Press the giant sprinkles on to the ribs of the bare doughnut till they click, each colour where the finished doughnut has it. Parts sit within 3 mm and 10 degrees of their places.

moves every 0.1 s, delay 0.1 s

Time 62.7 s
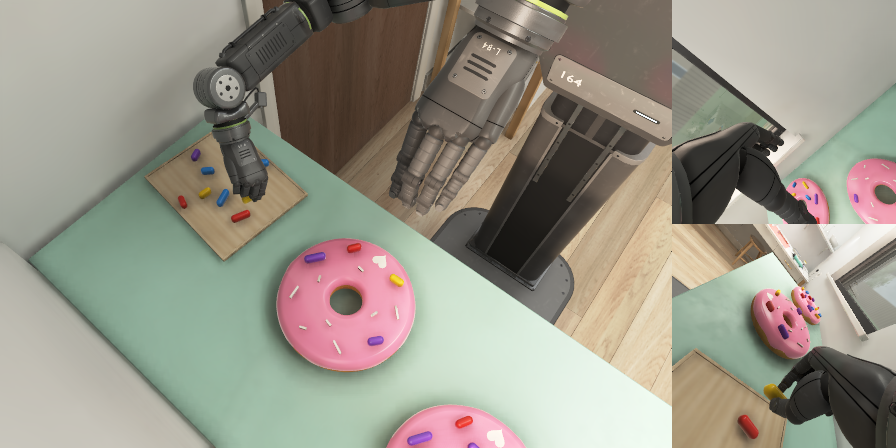C560 R464694370485598489560500420002t513529604i513550605m505538553r492535547l482534543e505642444 L522587317500600500564500577080t513510603i518411604m503410605r489410602l476412586e613545327

R536498427500483500500e490504444
R536499427500483500500e492502440
R535500429500483500500e495499437
R531503438499483500500e497495441
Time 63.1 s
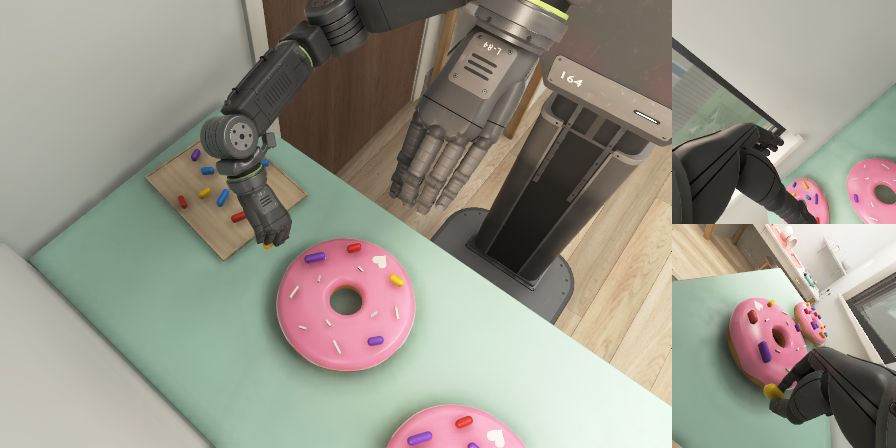C560 R475694347487598487574500432002t513529604i513550605m505538553r492535547l482534543e502643425 L522587317500600500564500577080t513510603i518411604m503410605r489410602l476412586e613545327

R525505451499484501500e500495448
R517505469499488501500e501496463
R510503483
hold
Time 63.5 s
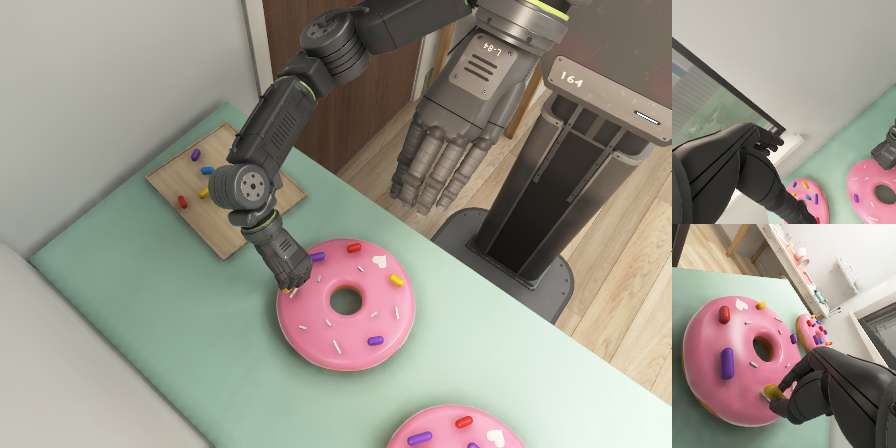C560 R483696331490598484584500445002t513529604i513550605m505538553r492535547l482534543e501642412 L522587316500600500564500577080t513510603i518411604m503410605r489410602l476412586e613545327

hold
R502500500500500500500
hold
hold
hold
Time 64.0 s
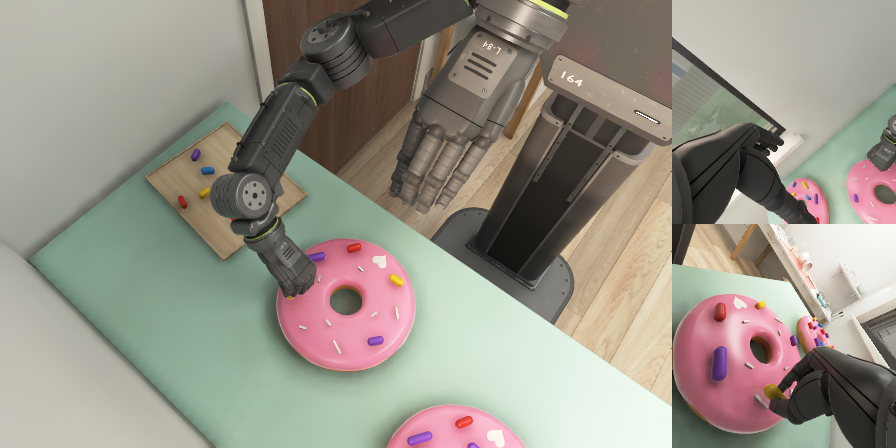C560 R483696330490598484584500446002t513529604i513550605m505538553r492535547l482534543e502642412 L522587317500600500564500577080t513510603i518411604m503410605r489410602l476412586e613545327

R500504503
R499509505500499500500
R499511504
R500510503
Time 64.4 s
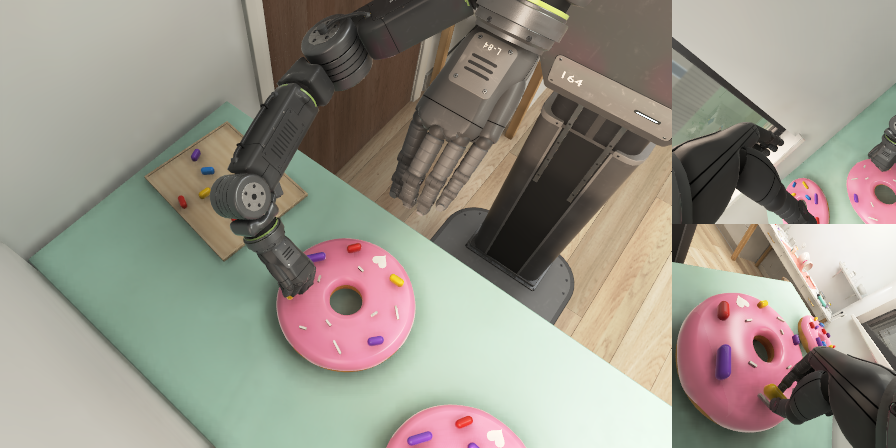C560 R483699331490598484585500447002t513529604i513550605m505538553r492535547l482534543e502643411 L522587317500600500564500577080t513510603i518411604m503410605r489410602l476412586e613545327

R501508501
R501507501
hold
hold
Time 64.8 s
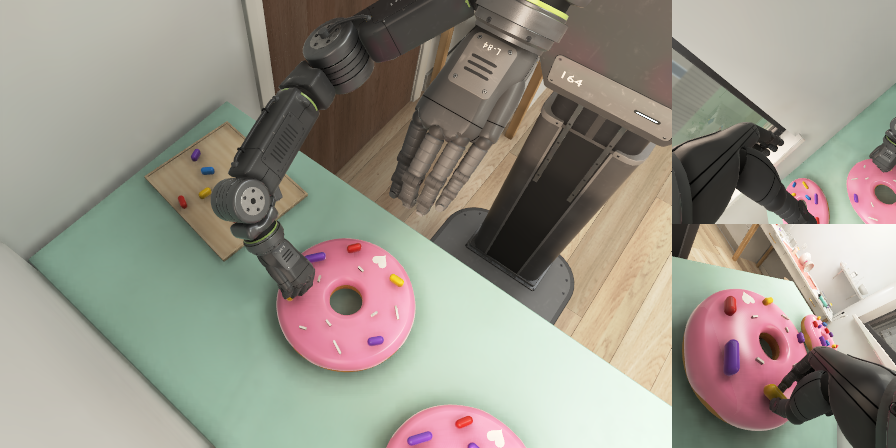C560 R482701332490598484585500447002t513529604i513550605m505538553r492535547l482534543e503644411 L522587317500600500564500577080t513510603i518411604m503410605r489410602l476412586e613545327

hold
hold
R502502500t501514495i502485494r500501500
R502504500t502521491i504478490
R501507500t503523490i505477489
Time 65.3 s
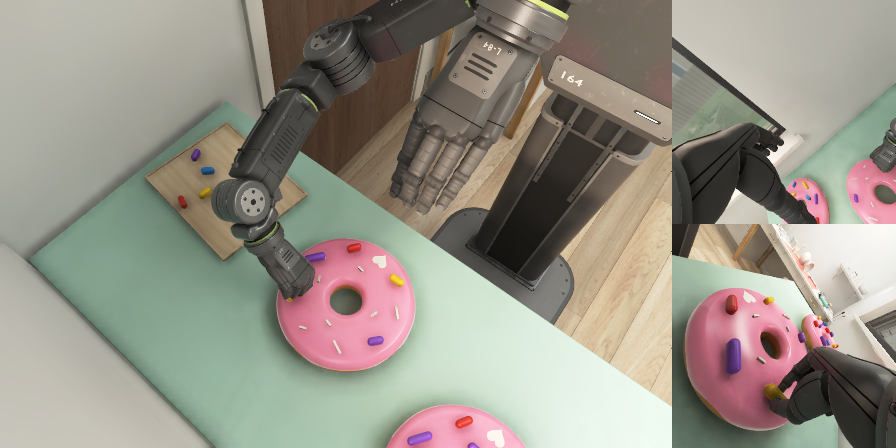C560 R482702332490598484585500447002t513529604i513550605m505538553r492535547l482534543e503644411 L522587317500600500564500577080t513510603i518411604m503410605r489410602l476412586e613545327

R501508500
Rl500501499
hold
hold
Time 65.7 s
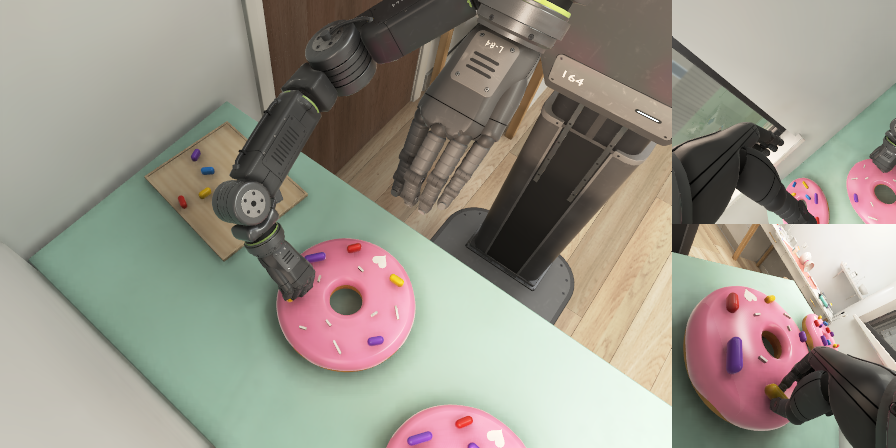C560 R482702332490598483585500447001t513530604i513549605m505538553r492536547l482535543e503644410 L522587317500600500564500577080t513510603i518411604m503410605r489410602l476412586e613545327

hold
R501501501t501512496i502488496
R501497501t499500500i500499500
R501495501t500499500i500501500
R501493500500501501500t500499500i500501500
